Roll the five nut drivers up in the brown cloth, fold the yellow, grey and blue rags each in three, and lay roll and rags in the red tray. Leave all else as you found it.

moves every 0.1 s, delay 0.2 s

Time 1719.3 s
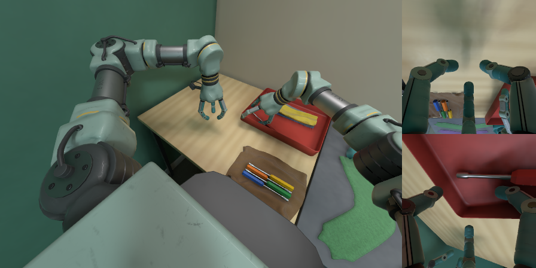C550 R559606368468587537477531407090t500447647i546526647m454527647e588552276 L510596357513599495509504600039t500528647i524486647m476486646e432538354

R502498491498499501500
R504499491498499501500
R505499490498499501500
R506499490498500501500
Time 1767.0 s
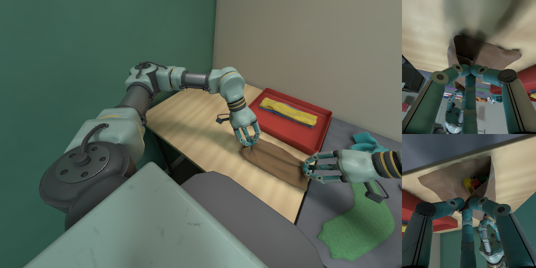C550 R585601298457583536410459486004t500483645i509503646m495499647e631550209 L545602325543583464499541591002t500512645i507499647m493499647e450556358

R504505501494511504500 L500505503494489505500m520509487
R504505501494510504500 L500505503495490504500
R504505501495509504500 L500506503495491504500
R504506500496509503500 L499506502496492504500t500490494
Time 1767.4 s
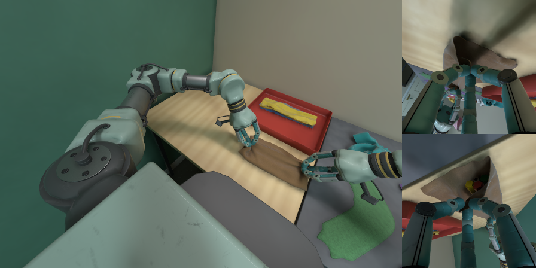C550 R586603299457583536411454500004t500484645i509503646m495499647e631551210 L545605327543583464485546587002t500512646i507498647m493498647e450558358

R504506500497508503500 L499506502497493504500
R504506499497507502500 L499505502497493503500
R504506499497506502500i482491489 L498505502497493503500
R504505499497506502500 L498505502498494503500
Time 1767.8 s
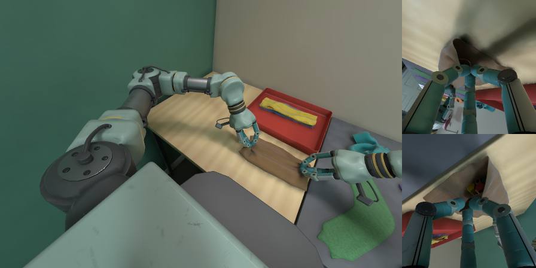C550 R587606300457583536414450512004t500484644i509504646m495500647e631553211 L546607327543583463474550582002t500512645i507498647m493498647e451560358

R503504500497505501500 L498504502498495503500
R503501499m519491487
hold
L497499501
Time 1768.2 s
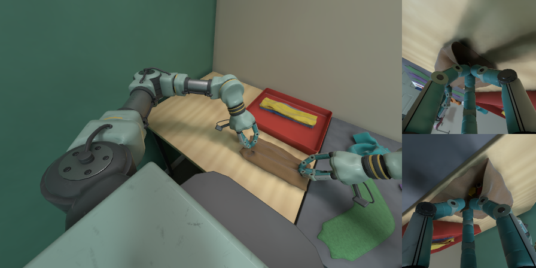C550 R588608300456582536417448519004t500484644i509504646m495501647e631554211 L546609328543583463467552579002t500512645i507498647m493498647e451561358

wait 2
R502500499 L498501500
R502502500 L498502500
R502503500500501500500 L499503500
R502503500t500507497 L499503500t500490495
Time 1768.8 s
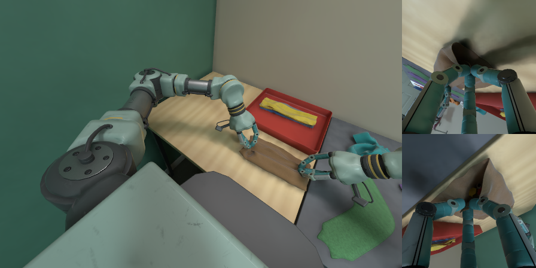C550 R588609301457583536417448520004t500484644i509504646m495501647e631554211 L546610328543583463466553578002t500512645i507498647m493498647e451561358

R501503500 L499504499
R501503500 L499503499
L499502499
Rm520491487
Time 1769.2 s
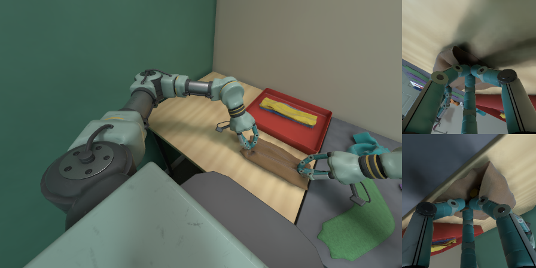C550 R588610301456582536418447521004t500485644i509504646m495501647e631555212 L547611328543583463466552578002t500512645i507498647m493498647e452562357

hold
hold
Ri482491489m519491487
R501502498t500504498i488494493m512495491 L498499500t500494496i488506491m513505491
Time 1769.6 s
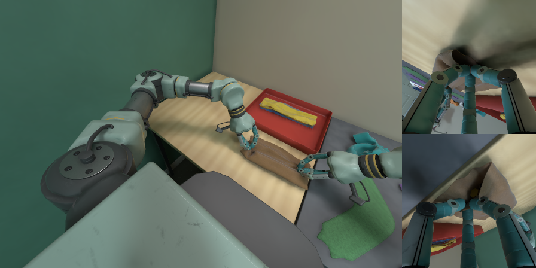C550 R588610302456582536418447521004t500485644i509504646m495501647e631555212 L547612328543583463466552578002t500512645i507498647m493498647e452562358

R502501498t500499501i500501498m498503497 Lt500502499i500498497m500498496
Rt500495502i508506500m488509499 L498498500t500507501i509493499m491493499
R502500499t500494503i511506501m487510500 Lt500508502i511493500m490492500
R501499500t500495502i512506502m488508501 Li510494501m490493501
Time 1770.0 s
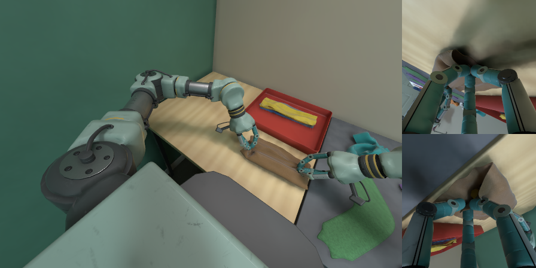C550 R588610302457583536417447521005t500485644i508505646m494502647e631555212 L547612328543583463465552578003t500512645i507497646m492497647e452562358

R501498500i510504502m494504501 Li505497501m495497501
Ri502501500m499501500 L499498499
R501497500 Lm501500500
R500498500i498499500
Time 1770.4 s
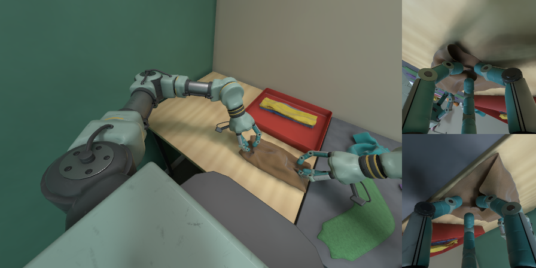C550 R589610302457583536417448521027t500479647i519511647m481511647e631555212 L546611328543583464465552578023t500518646i517490646m483490646e451562357

hold
Lt500502500
hold
Rt500497500i503501500m497501500 Lt500507500i503498500m496498500
R500497498t500493500i505503500m494503500 L499497500t500512501i507496500m493496500
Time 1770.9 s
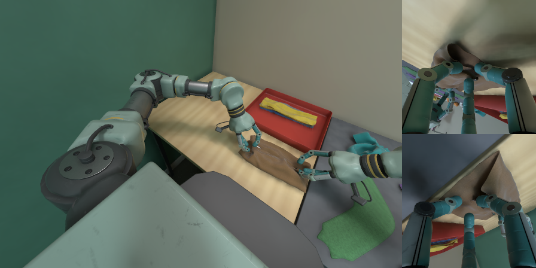C550 R590610302457583536417448521027t500479647i519511647m482511647e631555212 L546611328542583464465552578024t500519646i517490646m483490647e451562357

R501495497t500494499 L498495501t500513501
R503492497 L496493502t500512501
R503491496i502501500 L495493503t500509501
R503491496 L495492503m499500500
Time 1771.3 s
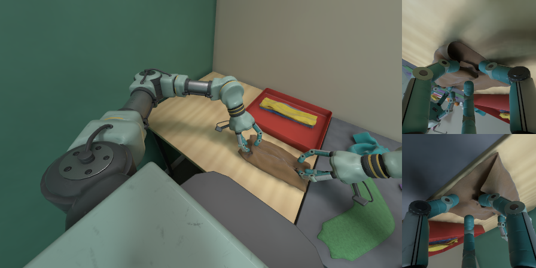C550 R590609301457583536417448521038t500473647i523513647m477513647e631555212 L546610328542583464465552578038t500528646i523487646m477486646e451562358

R503491496500500499500 L496491503t500501501
R504491497499499498500 L498490503502501501500t500495500e503491501
R504491499498499497500 L499490504504502502500t500494500e507487502
R504492502496498494500 L503491506507505504500
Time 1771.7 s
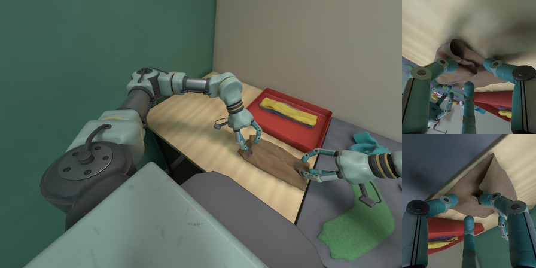C550 R591607300457583536417448521040t500472646i524514647m476514647e631553210 L545608329542583464465552578044t500534647i524486647m476486647e450560358

R503494504494497491500 L507493507509507506500
R503493506493496488500 L510492508512509508500t500499500
R503494507492496487500 L511493509513509509500
R503494507491497487500 L511493508513509509500
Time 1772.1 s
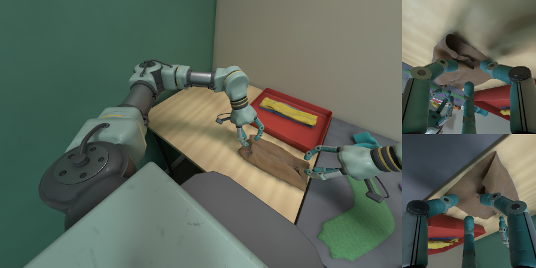C550 R593604301463588530413456521040t500472646i524514647m476514647e631549213 L546605332536588468468543584040t500529647i524486647m476486647e454555358

R503495507491497487500 L511494508513509509500
R502498506492497488500 L510497507512508508500
R502501506493497489500 L509500506510506508500
R501504505494498491500 L509503504508505508500
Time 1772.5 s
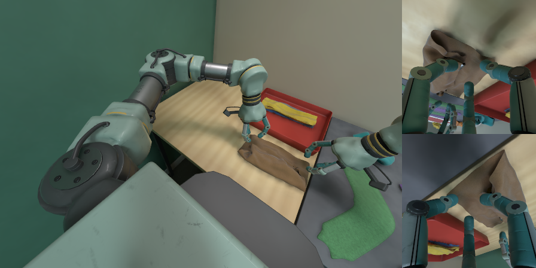C550 R595603303477595519406473521040t500472646i524514647m476514647e628541223 L550604335522595480474526593040t500528647i524486647m476486647e465547358

R500505505494498492500 L510504504508505508500
R500505505494498492500 L509505504508505508500
R500505505493498492500 L509504504508505507500
R500505505493498492500 L508504503507505507500
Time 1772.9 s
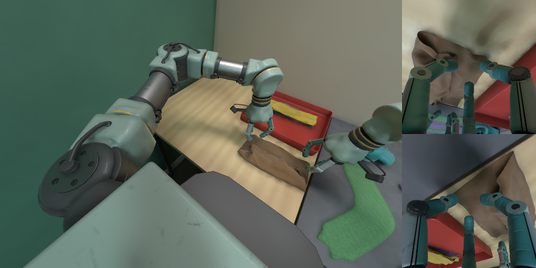C550 R596605305487599511403485520040t500472646i524514647m476514647e625537231 L553605338512599489479513597040t500528647i524486647m476486647e476542357

R500504505494498492500 L508504503506505506500
R500503504496498493500 L507503503505504505500
R500502502497499495500 L505501502504503504500
L502500501
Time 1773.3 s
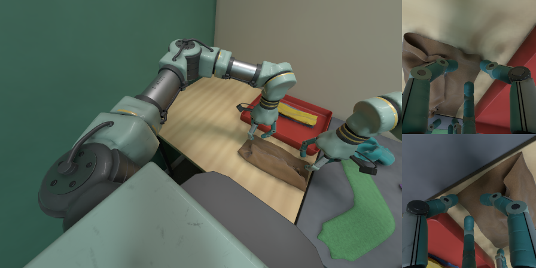C550 R596607307497600502402496518040t500472646i524514647m476514647e621534239 L556607340503600497485504599040t500528647i524486647m476486647e484539354

R500499500
hold
hold
hold
R499501499500496500500 L499502499
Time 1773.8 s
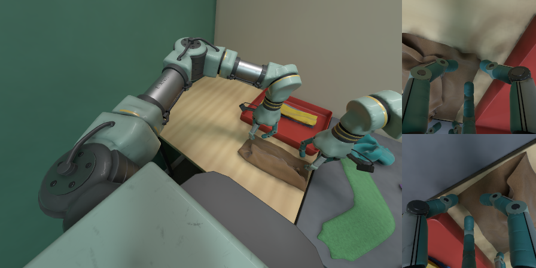C550 R597608308500600500402500517040t500472646i524514647m476514647e619533242 L557608340500600499487501599040t500528647i524486647m476486647e488537352

R499504499500493500500 L500504500
R498506498500490500500 L500507500
R499506499500490500500 L500507501
R499506499500490500500 L500507500
R499506499500492500500 L500506500
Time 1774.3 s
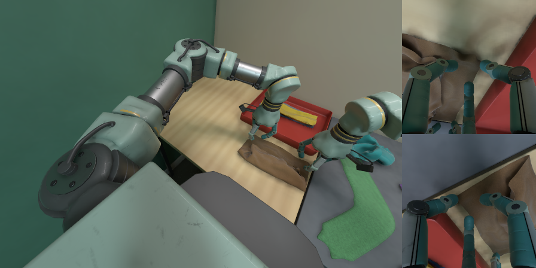C550 R596609308500600500401500511040t500472646i524514647m476514647e619534242 L557609340500600499487501599040t500528647i524486647m476486647e488538353

R499506498 L500505500
R499505498 L499504499
R500505499 L499504499
R499504499 L499504499
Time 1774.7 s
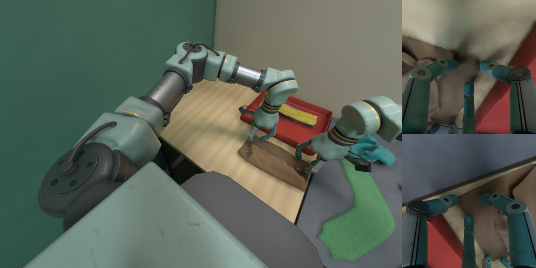C550 R596612307500600500400500500040t500472646i524514647m476514647e619535243 L557612341500600499487501599040t500528647i524486647m476486647e489540353

hold
hold
hold
Rt500503500i496498500m504498500 L500500499t500495500i497502500m503502500
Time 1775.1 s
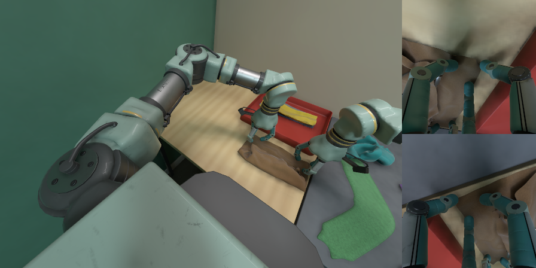C550 R596613307500600500400500500039t500472646i524514647m476514647e619536243 L557613341500600499487501599040t500528647i524486646m476486646e489541353

R499500500t500504500i495498500 L500500498t500494500i496502500m504502500
R498500500m504498500 L500500497m504502500
Rt500504500i495498500m504498500 Lt500494500i496502500m504502500
R498500499t500504500i496497500m504498500 L499500497t500494500i496502500m504502500
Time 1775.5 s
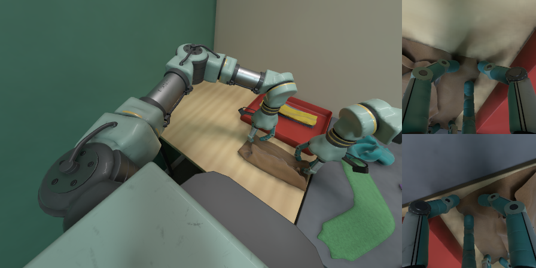C550 R596613308500600500400500500033t500475646i521512647m478512647e619536243 L558613341500600499487501599033t500524647i522488646m478487646e489541353

Rt500504500i496497500m504498500 L499500497t500494500i496502500m504502500
R498500499t500504501i496497500m505497500 L499500497t500494500i496502500m504503500
R498500499t500504501i495498500 L499500497t500494500i496502500m505503500
Rt500504500i495498500m505497500 L499500497t500494500i496502500
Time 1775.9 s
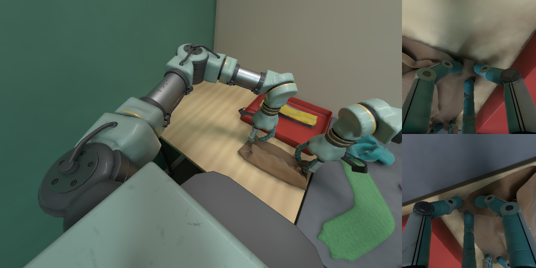C550 R596613308500600500400500500025t500480646i517509647m481511647e619536243 L558613340500600499486501599024t500517647i518490646m481489647e489541353

R498500498t500506500i495497500m506497500 Lt500494499i496502500m506503499
Rt500506500i495497500 Lt500494499i496502500m506503499
Rt500505500i495497500m502499499 Lt500495500i496503500m506503499
Rt500506500i495497500 L499500499t500496500i496503500m501500499
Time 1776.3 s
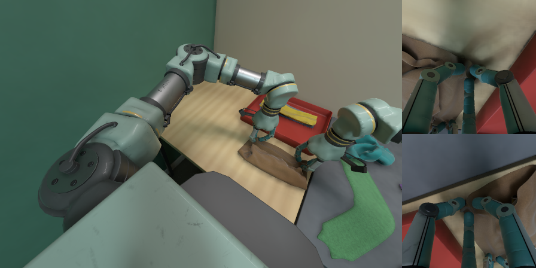C550 R595613308499600500400499500015t500485647i512507647m483509648e619536243 L558613339501600499487501599013t500510647i514492647m484491647e489541353

Rt500506500i495497500 Lt500496500i496503500
Rt500506499i494497499 Lt500495500i495503500
Rt500507499i494496499 Lt500495500i495503500
Rt500505497i495496497m504498498 Lt500496498i495503498m503502499
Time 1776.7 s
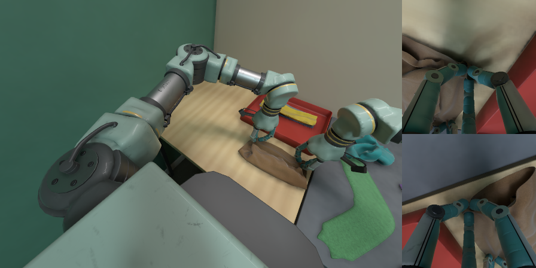C550 R595613308500600500400500500008t500491648i507505648m484509647e619536244 L558613339500600499486501599008t500506647i511494647m485491646e489541353

Rt500510495i489493493m510494495 Lt500491495i488507493m510506496
Rt500515492i483489488m516491492 Lt500486491i482511488m516510492
Rt500517491i481487487m515491492 Lt500484491i481512487m516509491
Rt500516491
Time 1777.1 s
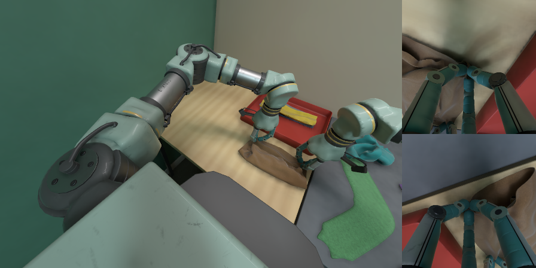C550 R595613308500600500400500500002t500492647i506505648m490506644e619536244 L558613340500600499486501599004t500505648i510493648m489493645e490541353

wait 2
L500500498
R498500500
R498499500 L501499498
hold
R498499500
hold
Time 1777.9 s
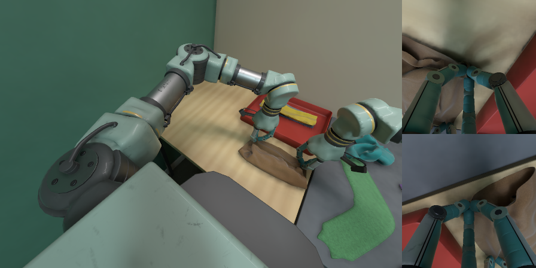C550 R595613308500600500400500500001t500492647i505505648m491505644e619536244 L558613339500600499486501599003t500504647i510493648m490494645e490541353

hold
hold
hold
R500496499 L499496499
R500493499 L499493498
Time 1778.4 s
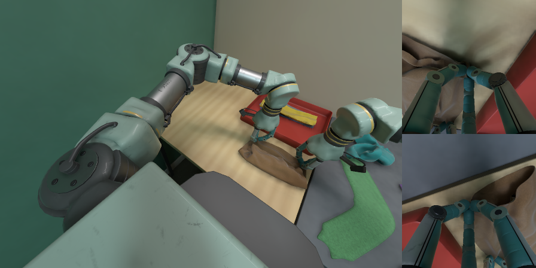C550 R595613308500600500400500500001t500492647i505505648m491505644e618536244 L558613339500600499487501599003t500504647i510493648m490494645e490541352

R500491499501499500500 L499490498
R500490498501498501500 L498489498500502499500
R500491498502496502500 L497489499499505497500
R499491497503494503500 L497489498497508496500
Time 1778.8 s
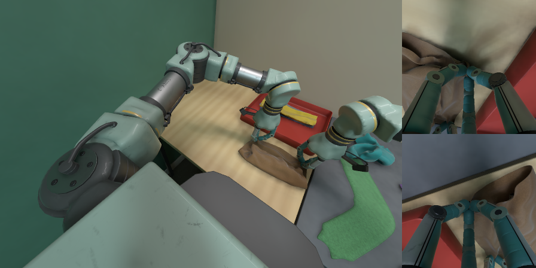C550 R595611308499600500400499500001t500492647i505506648m491505644e618535243 L558611339500600499487501599003t500504647i509493648m490494645e489540352

R499492497504493504500 L496490498496509495500
R499492497504493504500 L497491498496509495500
R500494498503496503500 L497494498498506497500
hold
